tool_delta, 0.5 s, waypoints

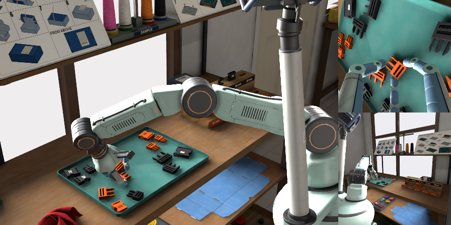R -168 853 1198, 34 86 39, -57 52 -64, 45, tips 0 -30 147, 27 14 147, -27 15 146. Base. Camera 879, 0 46 89, 100 1 0

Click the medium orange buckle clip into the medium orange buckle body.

R500501502501500500476t500510497i488494496m513493496 B500500500
